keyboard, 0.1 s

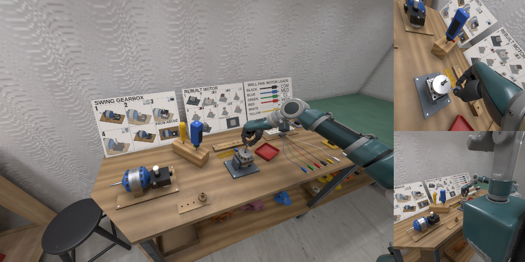R 230 397 451, -6 100 0, -85 -5 53, 0, tips 15 35 125, 16 56 125, 7 44 72, -10 40 64, -21 39 58. Base. Head -9 36. Camera 1365, 0 59 81, 100 0 0

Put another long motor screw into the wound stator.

> a1 f1 s1
